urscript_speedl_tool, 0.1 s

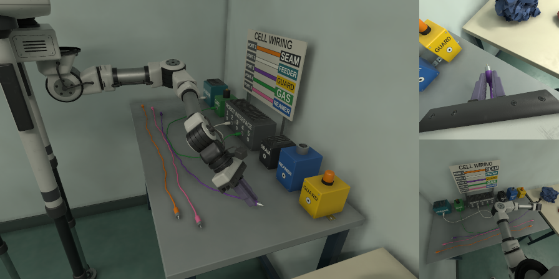R 131 490 560, 65 70 -30, -42 -1 -91, 13. Base. Camera 583, 1 48 88, 100 -3 0

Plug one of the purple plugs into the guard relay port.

speedl(in_tool([0.053, -0.061, 0.074, 0.51, -0.04, -0.47]), a=5)
rq_move(255)
set_base([0.000, 0.000, 0.00])
